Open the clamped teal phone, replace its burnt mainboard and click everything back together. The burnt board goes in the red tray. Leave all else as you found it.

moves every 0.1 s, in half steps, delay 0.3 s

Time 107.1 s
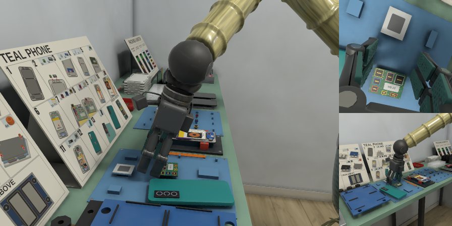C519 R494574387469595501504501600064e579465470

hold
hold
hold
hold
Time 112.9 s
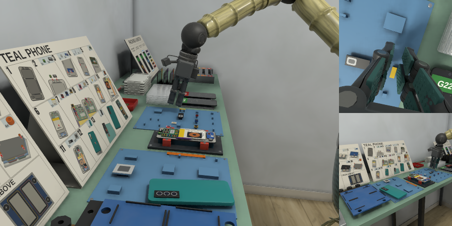C519 R510571492478598502512501599016e619469545

hold
hold
hold
R500504500
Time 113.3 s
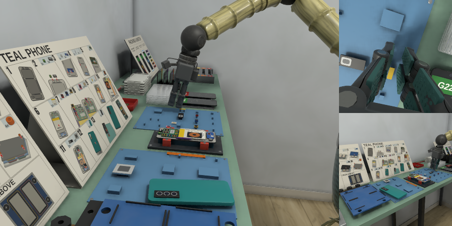C519 R510573492479598502512501599016e619470546

R502508500
R502510500
R500510500
hold
R500502500
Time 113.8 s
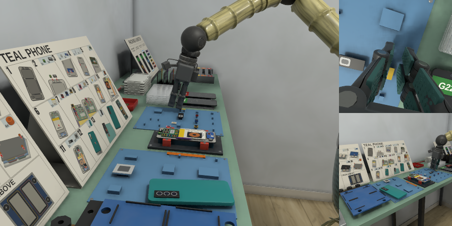C519 R510574493479598502512501599016e618470546

hold
hold
R500500498
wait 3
R500500500500500500484
hold
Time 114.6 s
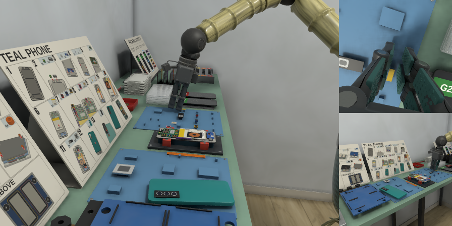C519 R510575493479598502512501599016e618470546

hold
hold
hold
hold
R500494500
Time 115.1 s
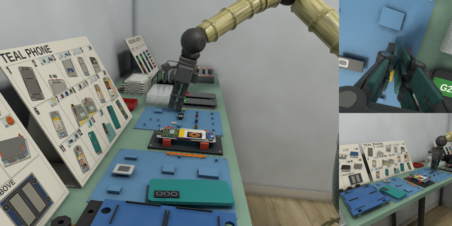C519 R510575493479598502512501599008e618470546

R500488498
R501478492
R499472484
R495468459e492484477
R492466433e481480464
R492468411e470476451
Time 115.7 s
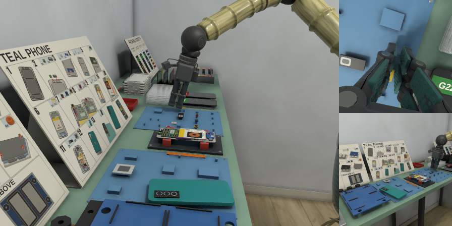C519 R510572492479598502512501599008e619469545

R491474401e465474443
R491484397e461478438
R491494397e459484436
R491498397e457486436
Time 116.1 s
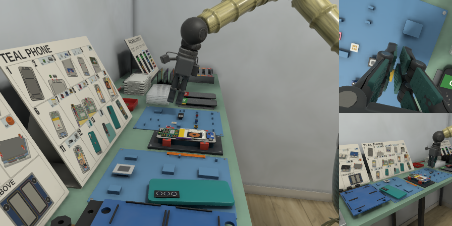C519 R509565479479598502512501599008e615465538

R491500397e458488434
R491500395e458490432
R491500399e460494432
R492498407e465494437
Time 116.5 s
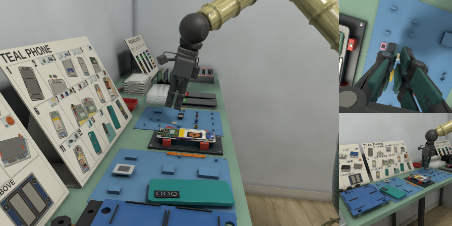C519 R507563457479598502512500599008e606461524

R493500421e473496445
R497500448e483498464
R498500474e491500483
R499498492e496500496
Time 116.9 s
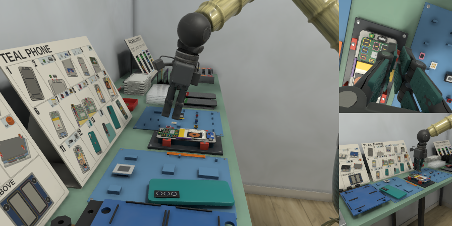C519 R505563435480598502512500599008e597459509

Re500502500
R500500500
hold
R500500500
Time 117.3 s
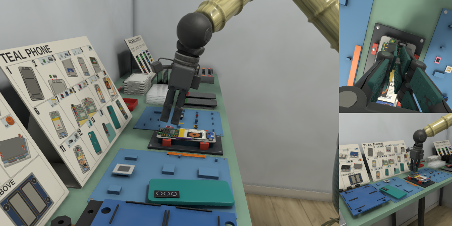C519 R504563428479598502512501599008e595458503

R500506500
R500512500500502500500
R500518500
R500522500
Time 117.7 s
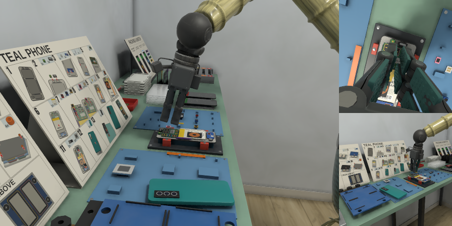C519 R504563428479598502512501599008e595459503

R502522500e490508499
R502518500e492506501
R500512500e494504499
R500508498e496502498
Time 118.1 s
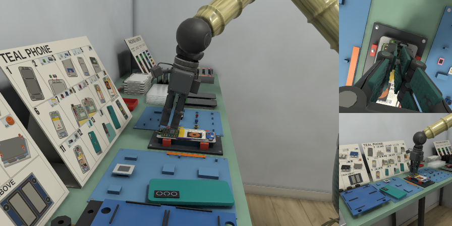C519 R504567428479598502513501599008e594459503

R500506498e498502498
R500508500e498504500
R500512500e496504500
R500516500e494504497
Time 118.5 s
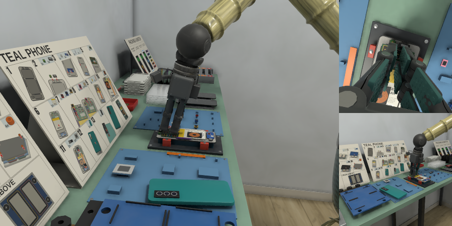C519 R504570428479598502513501599008e593460503

R500520500e494504495
R502520500e494504495
Re494504495
R502522500
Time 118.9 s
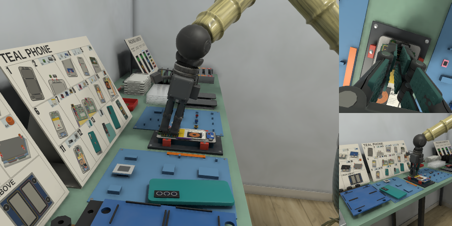C519 R504570428479598502513501599008e592461503

hold
hold
R502516500
R502510500502500500510
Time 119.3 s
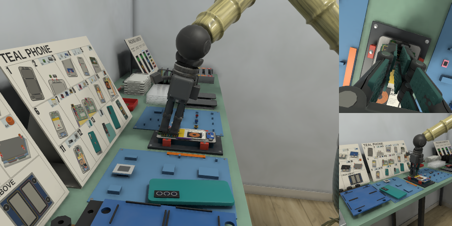C519 R504570428479598502513501599008e592461503

R502510500502500500508
hold
R500508500500500500497
hold
hold
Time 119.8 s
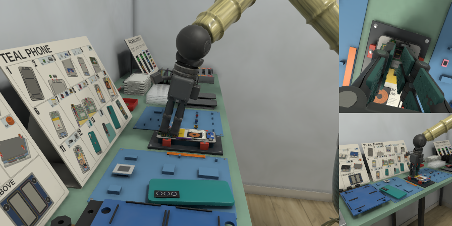C519 R504570428479598502513500599016e592460502

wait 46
R500504500
R500498500
R500490500
R502482502
R507478517e516494519
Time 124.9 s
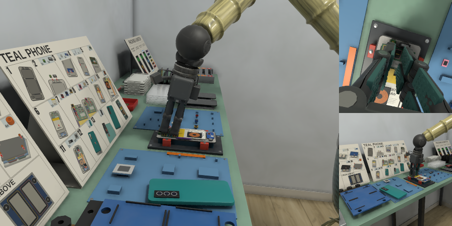C519 R504570428480598502513501599014e592460502

R513478535e523494534
R521484560e536492551
R529490581e547494564
R534496593e554496573
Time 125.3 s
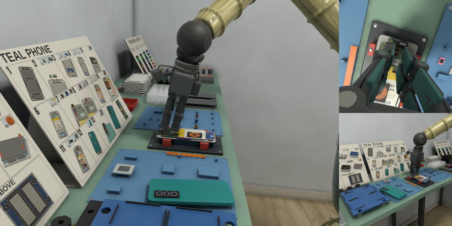C519 R505567429479598502513500599014e594459504

R536498597e556500573
R536500595e558502573
R536504595e558506571
R536512593e554510567
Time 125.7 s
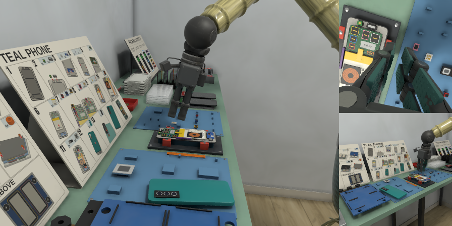C519 R511565445479598502513501599014e604458517

R532520589502498500500e551514561
R526524569e536514545
R518526548
R508522523
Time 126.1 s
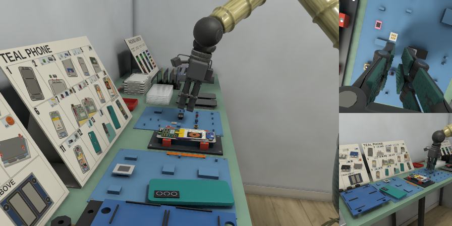C519 R519566466479598502513501599014e616459532

R503516508
hold
hold
hold
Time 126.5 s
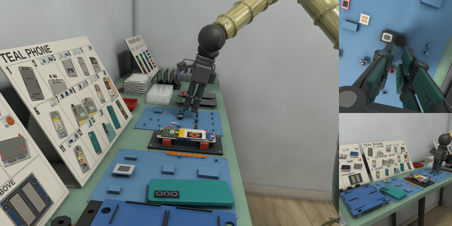C519 R523571477479598502512501599014e622462540

R498506498
R500510498
R500512500
R500508500
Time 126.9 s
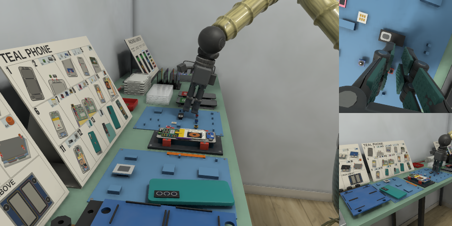C519 R523572477479598502512500599014e622462540

R500506500
hold
hold
R500500500500500500485
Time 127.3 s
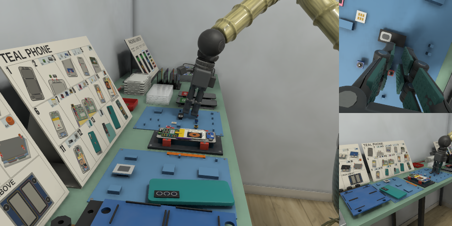C519 R523574477479598502512500599014e621462539

hold
hold
hold
hold
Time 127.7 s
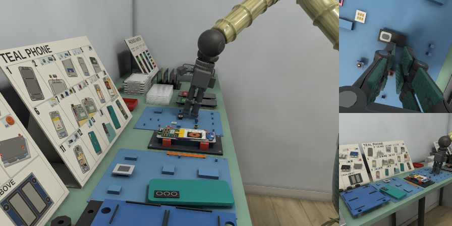C519 R523575477479598502512500599009e621462539

hold
R500494498
R500488498
R499480494
R495476486e500496496
R485472465e485494483
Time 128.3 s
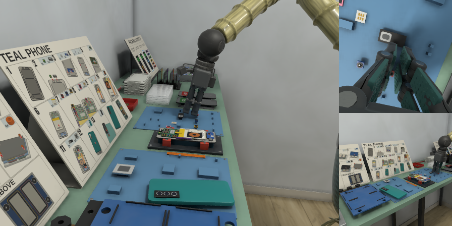C519 R523574477479598502512500599009e621462539

R477470442e471488463
R469474419e457484444
R464480407e447486435
R462490404e444492431
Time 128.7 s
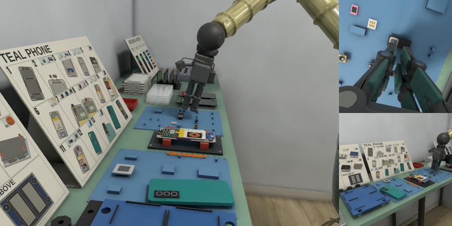C519 R521569472479598502512500599009e620461538

R464498405e444498431
R464500405e444500431
R462500404e446502429
R464502407e448506429
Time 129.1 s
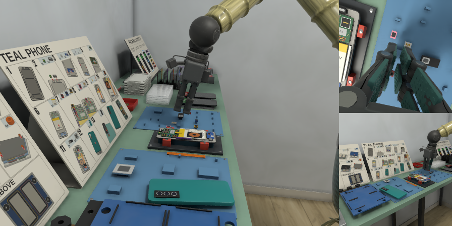C519 R513565453479598503512500599009e609458524

R467504413e454508434
R474506431e462508447
R482512452
R490512477
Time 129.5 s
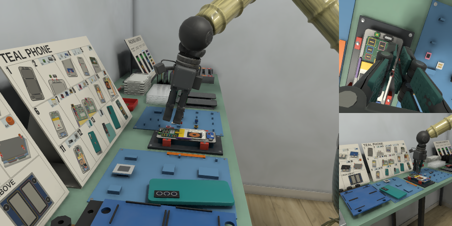C519 R505565432479598503512500599009e597459508

R497508494
R500504500
R502502500
hold
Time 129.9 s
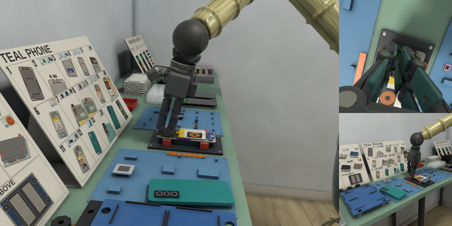C519 R502568424479598502512500599009e591460499

hold
R500504500500500498500
R500508500
R500510500500500498500
R500506500
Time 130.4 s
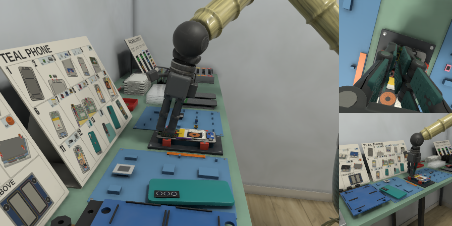C519 R502568424479598502512500599009e591460499

R500506500
R500508500
R500510500
R500514500
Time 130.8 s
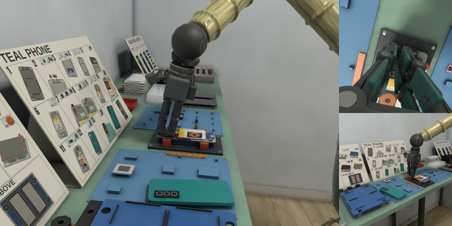C519 R502570424480598502512500599009e590461499

R500516500
R500518500
hold
hold
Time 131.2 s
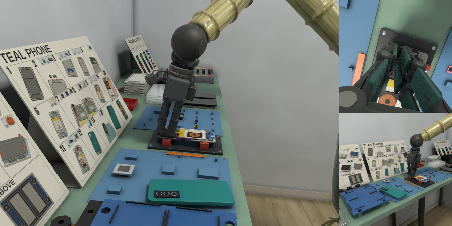C519 R502570424481598502512500599009e589462499

R500512500
R500506500
R500502500e500502504
R500498500
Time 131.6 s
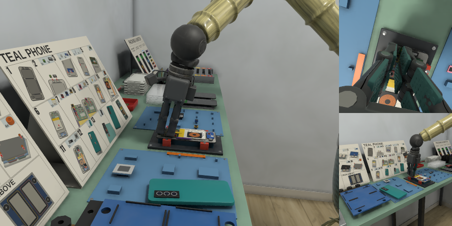C519 R502570424481598502512500599009e589462499

hold
hold
hold
R500500500500500500510
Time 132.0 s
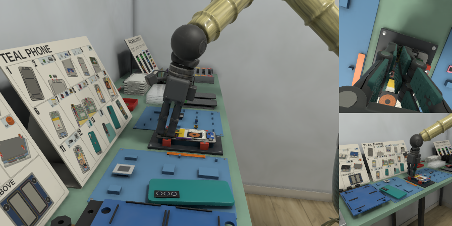C519 R502570424480598502512500599009e589462499

R500500500500500500506
hold
hold
hold
hold
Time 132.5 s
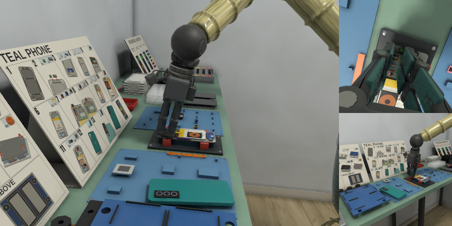C519 R502570424480598502512500599018e589462499

R500496500
R500492500
R502486502
R505482508
R514480527
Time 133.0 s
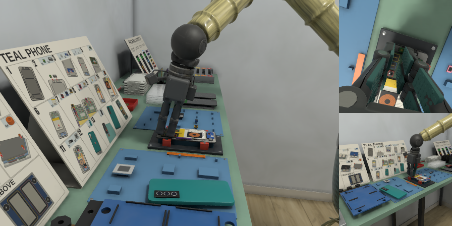C519 R502570424480598502512500599015e589462499

R526482548e534488545
R536488571e545490562
R543494586e554490571
R546498590500500500500e560492573
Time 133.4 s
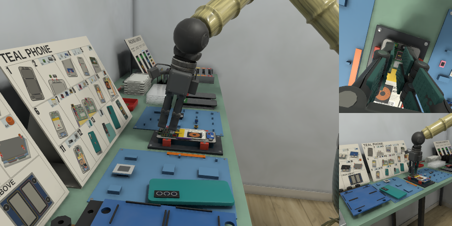C519 R504566428480598502512500599015e592460502

R546502592500502502503e560494571
R546512590e556500569
R543518584e551504563
R533524565e536508547
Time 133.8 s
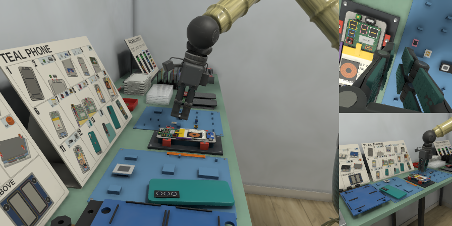C519 R513565446479598502512501599015e604458516

R524526546
R512522523
R503514508
R500508500
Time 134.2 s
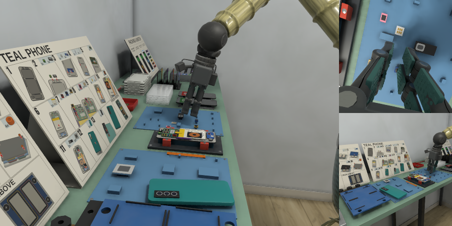C519 R521569462479598502513501599018e615458530

hold
hold
hold
R500504500
